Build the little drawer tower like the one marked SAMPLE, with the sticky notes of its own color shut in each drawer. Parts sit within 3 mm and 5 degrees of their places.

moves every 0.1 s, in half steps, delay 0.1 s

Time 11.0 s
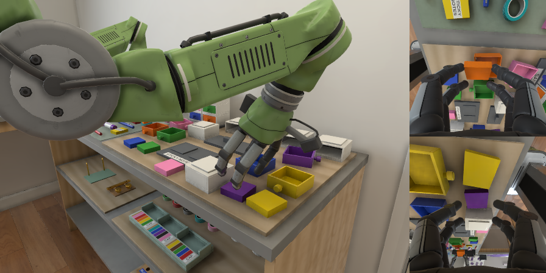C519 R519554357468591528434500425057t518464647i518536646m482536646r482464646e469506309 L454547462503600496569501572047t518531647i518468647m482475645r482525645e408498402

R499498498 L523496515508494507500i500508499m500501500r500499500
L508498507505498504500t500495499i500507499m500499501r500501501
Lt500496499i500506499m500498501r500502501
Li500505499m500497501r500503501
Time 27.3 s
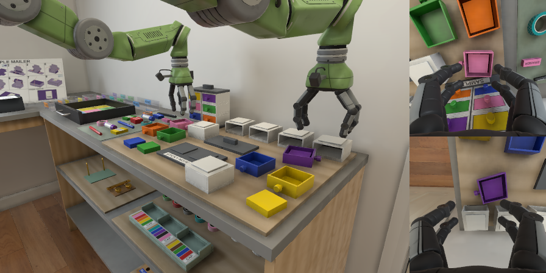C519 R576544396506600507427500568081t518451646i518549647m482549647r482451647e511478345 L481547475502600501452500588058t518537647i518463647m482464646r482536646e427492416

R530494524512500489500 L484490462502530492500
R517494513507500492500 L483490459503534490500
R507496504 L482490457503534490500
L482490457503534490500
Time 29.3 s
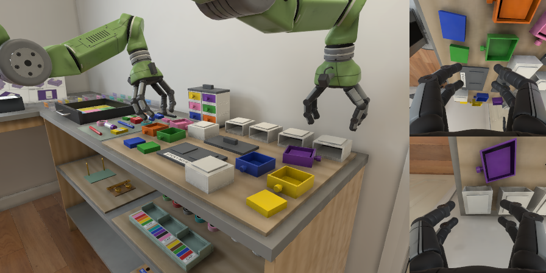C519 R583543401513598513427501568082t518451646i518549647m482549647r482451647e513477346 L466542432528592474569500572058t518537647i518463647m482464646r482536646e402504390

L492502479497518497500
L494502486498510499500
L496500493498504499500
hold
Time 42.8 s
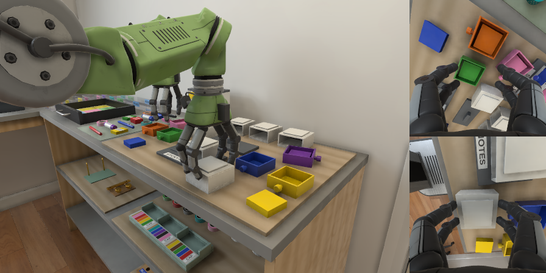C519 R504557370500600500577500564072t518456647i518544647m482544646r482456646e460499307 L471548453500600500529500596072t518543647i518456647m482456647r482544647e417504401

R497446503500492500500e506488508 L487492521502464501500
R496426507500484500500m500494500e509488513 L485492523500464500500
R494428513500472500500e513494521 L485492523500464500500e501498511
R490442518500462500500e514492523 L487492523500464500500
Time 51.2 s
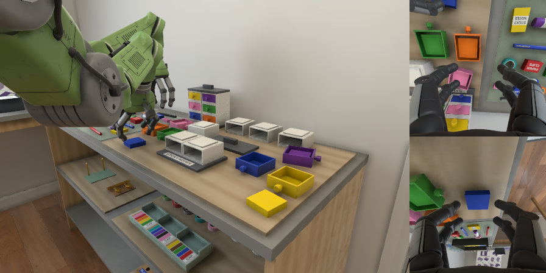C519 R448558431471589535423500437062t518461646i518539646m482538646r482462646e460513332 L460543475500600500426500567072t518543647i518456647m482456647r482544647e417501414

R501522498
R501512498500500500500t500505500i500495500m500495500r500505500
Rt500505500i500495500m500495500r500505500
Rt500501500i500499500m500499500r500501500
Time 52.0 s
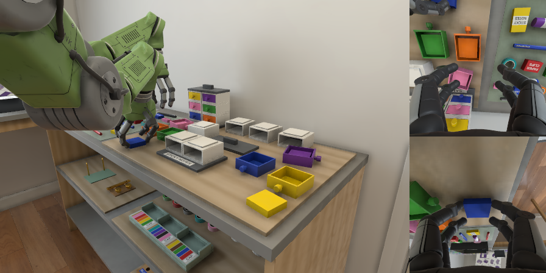C519 R448561431471589535423500437047t518468646i518532646m482528646r482472646e460513332 L460543475500600500426500567072t518543647i518456647m482456647r482544647e417501414

R504470495500502500500t500506500i500493499r500503500
R516460488498510499500m500498500
R531454480497516497500t500506499
R547454470493524496500
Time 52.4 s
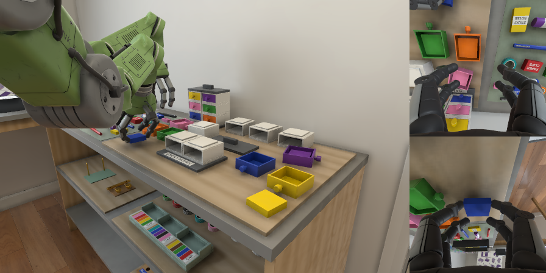C519 R449556430473589536421500439047t518468647i518531646m482524645r482476645e460512331 L460543475500600500426500567072t518543647i518456647m482456647r482544647e417501414

R557458465491532495500t500504499i500494499m500502500r500498500
R562462462491534495500t500503499i500495499m500503500r500497500
R564464461489534495500t500502500i500496500m500504501
R563470463489536497500t500504499i500494499m500501500r500499500e509492492
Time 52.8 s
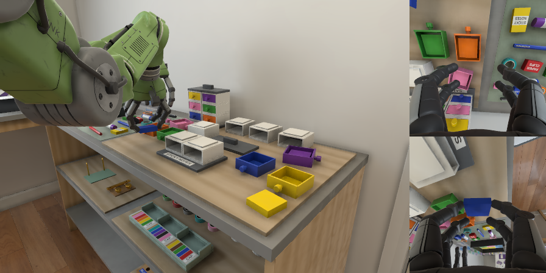C519 R461547423483592535409500458047t518468647i518532647m482525646r482475645e461510327 L460543475500600500426500568072t518543647i518456647m482456647r482544647e417501414

R563476463489536497500t500505499i500493499m500498500r500502500e509494492
R563482463489536497500t500507499i500492498m500496499r500503500e507492496 Le501504502
R564490461488536498500t500506499i500491498r500503500
R563494463488536498500
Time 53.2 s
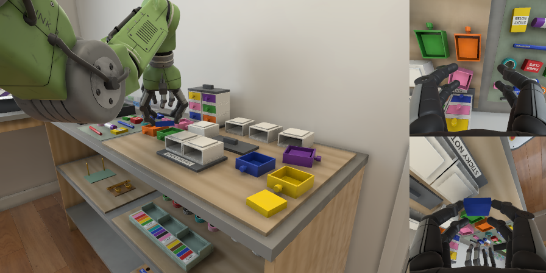C519 R476542415494595531401499484047t518469646i518532647m482525646r482475645e463509325 L460543475500600500426500568072t518543647i518456647m482456647r482544647e417501414

R563494463488534498500t500505499i500492499m500500501
R563494463489534501500t500504499i500494499m500502500r500498500
R563496463489534501500i500495499m500503500
R563496463489534501500t500503500r500496501
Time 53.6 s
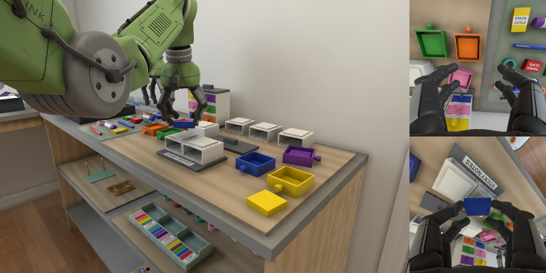C519 R492540406502597522401499513047t518468647i518532647m482524646r482476645e466506324 L460543475500600500426500568072t518543647i518456647m482456647r482544647e417502414

R563498463489536501500r500498500 L499498498
R563498463489536503500t500506499i500492499m500498500r500502500
R563496463489534503500m500497500
R563498463489534503500i500491499r500504500
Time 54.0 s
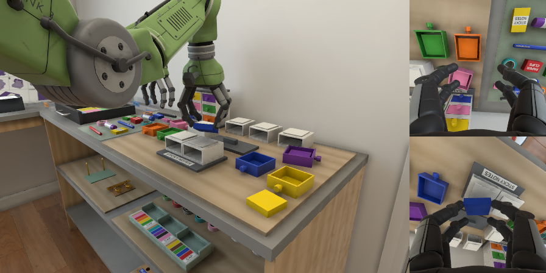C519 R506540398504599513408499539047t518468647i518532647m482525645r482474646e470502325 L460543474500600500426500568072t518543647i518456647m482456647r482544647e417502414

R563504463491534503500i500492499r500502500
R565512465493534504500t500505499i500493499m500501500r500499500
R563518465492534506500t500504499i500494499m500503501r500497500
R556520467492532506500t500503499i500495499r500496500
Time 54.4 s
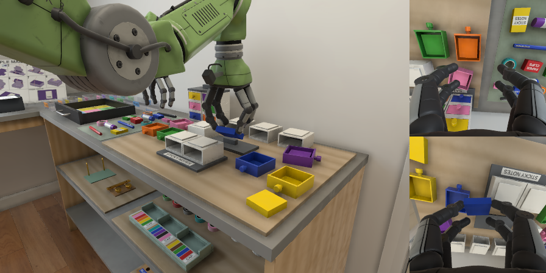C519 R519542391503600506420499559047t518469647i518532647m482523645r482477646e474500326 L460543474500600500426500568072t518543647i518456647m482456647r482544647e417502414

R549518471493526504500i500496499m500503500
R534512479495518503500m500502500
R519508487498512501500t500506500i500492499m500498500r500502500
R506504493t500506499i500491498m500496499r500504499
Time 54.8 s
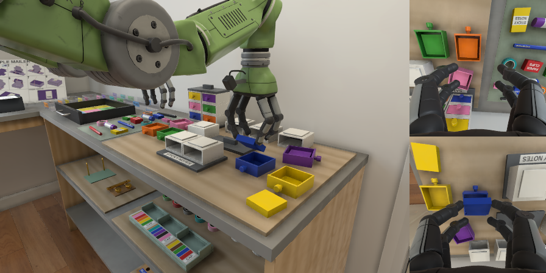C519 R530546385499600500433499574048t518468646i518532647m482526646r482473646e479499328 L460543474500600500426500568072t518543647i518456647m482456647r482544647e417502414

hold
Rm500499500r500502500
Rt500504499i500494499m500501501r500499501
Ri500495499m500503501r500497501
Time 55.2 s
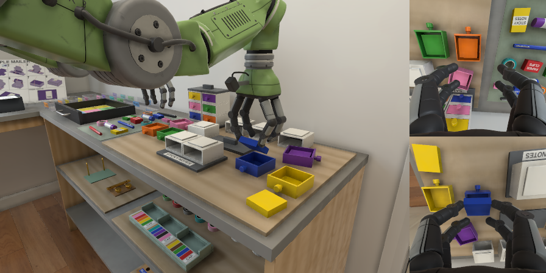C519 R530546384499600500435500576047t518469647i518531647m482523645r482477645e480499328 L460543474500600500426500567072t518543647i518456647m482456647r482544647e417502414

R501498498t500503499i500496499
Rm500503500r500497500e502508501
R499498498m500502500
Rt500505500i500492499m500498500r500502500 L499498498
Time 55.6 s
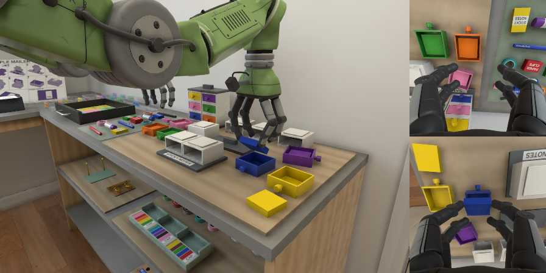C519 R531546384500600500435500576048t518468646i518532647m482526646r482473646e480499328 L460543474500600500426500568072t518543647i518456647m482456647r482544647e417502414

Rt500506499i500491498m500496499r500504499
hold
R502506501i500492499
R507518506t500505499i500494499m500501500r500499500
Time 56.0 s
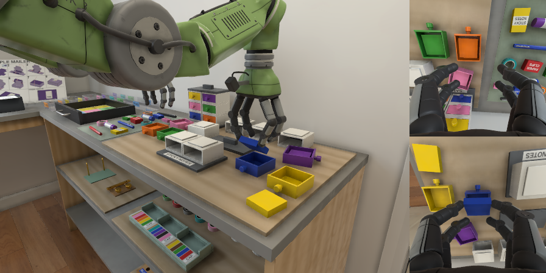C519 R531547384500600500435500576047t518469647i518531646m482523645r482476645e480499328 L460543474500600500426500568072t518543647i518456647m482456647r482544647e417502414

R510530509501502498500t500504500m500502501r500498501
R510538509i500495500m500503501r500497501
R508536507t500502500i500497500m500501500r500499500
R505526504t500500499i500499500m500498499r500502499
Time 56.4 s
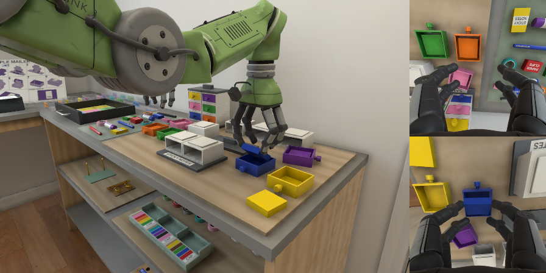C519 R533554387500600500435500576047t518468647i518532647m482525646r482475646e482502330 L460543474500600500426500568072t518543647i518456647m482456647r482544647e417502414

R502516501t500499499i500500499m500499499r500501499
Rt500498500i500502500m500501500r500499500
Rt500498500i500503500m500503500r500497500
Rt500497500i500503500m500504500r500496500
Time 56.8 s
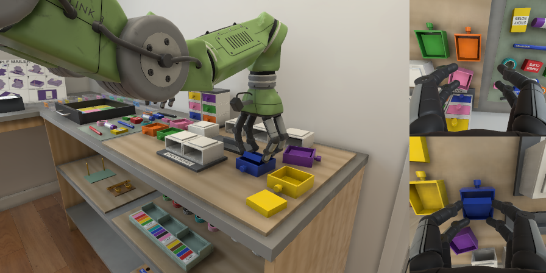C519 R533557387500600500435500576050t518467647i518533647m482524645r482476645e482503330 L460543474500600500426500568072t518543647i518456647m482456647r482544647e417502414

Rt500496500i500504500m500510501r500491501
Rt500498500i500502500m500509501r500491501
Rm500508501
R499498498r500496501
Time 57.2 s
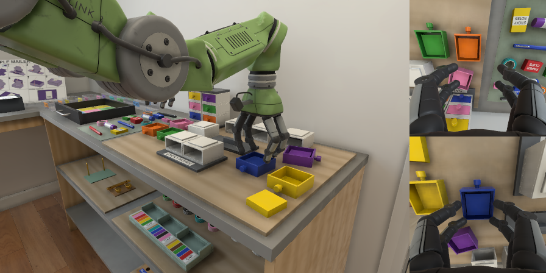C519 R533557387500600500435500576057t518463647i518537647m482532646r482468646e482503330 L460543474500600500426500568072t518543647i518456647m482456647r482544647e417502414

hold
hold
R499488498 L497504491502500499500
R497478497502500499500t500498500i500503500m500503500r500497500 L494512479503500497500
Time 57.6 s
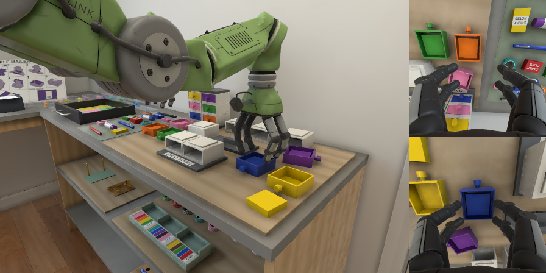C519 R533556387500600500435500576057t518463647i518537647m482536646r482464647e482503330 L460543474500600500426500567072t518543647i518456647m482456647r482544647e417502414

R490482491506500493500t500492500i500508500m500509500r500491500 L488524463506500495500
R484490485510500486500t500491500i500509500m500509500r500490500 L483534451509500492500
R479496481513500483500m500507500 L482536449509500492500
R479498481515500484500 L485532454509500492500
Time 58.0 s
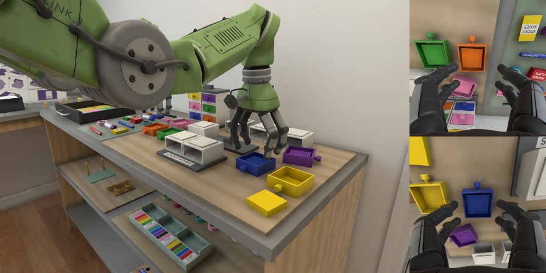C519 R531553385507600506435500576072t518456647i518544647m482544646r482456647e478504326 L457549466505600505426500567072t518543647i518456647m482456647r482544647e412509405

R486500485512500487500 L490524465506500493500
R492500491507500492500 L494516479503500497500
R497500497
L499502498
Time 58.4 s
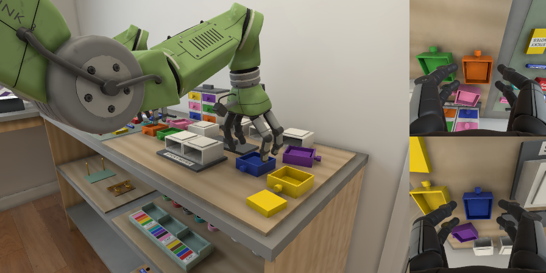C519 R529553383516598513435500576075t518454647i518545647m482545646r482454647e470509318 L455554460508599509426500567072t518543647i518456647m482456647r482544647e406515396

hold
hold
hold
hold
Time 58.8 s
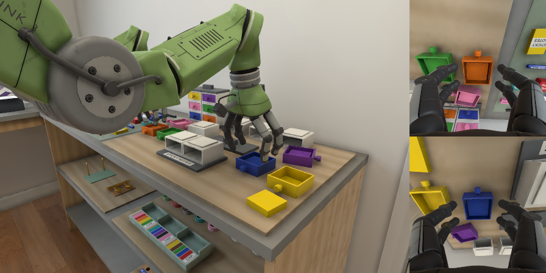C519 R529553383515598513435500576075t518454647i518546647m482545646r482454647e470509318 L455554460508599509426500567072t518543647i518456647m482456647r482544647e405515396

hold
R498500499
hold
R498500499
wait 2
R500508500
R500518500501498498500
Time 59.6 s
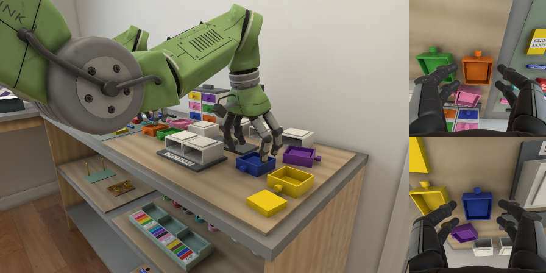C519 R529554383515598513435500576075t518454647i518546647m482545646r482454647e470509318 L455554460508599509426500567072t518543647i518456647m482456647r482544647e406515396

R500530500
R500536500t500503500i500497500m500497500r500502500
R498530499t500505500i500495500m500495500r500505500
R499518498m500495500
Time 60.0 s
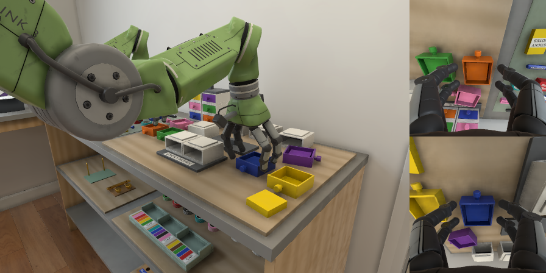C519 R529561384516598514434500576073t518456647i518544647m482544646r482455647e469511317 L455554460508599509426500567072t518543647i518456647m482456647r482544647e406515396

R499510498t500505500i500495500m500495500r500505500
Rt500505500i500495500m500495500r500505500
Rt500501500i500498500m500498500r500502500
Rt500504499i500493499m500493499r500507499
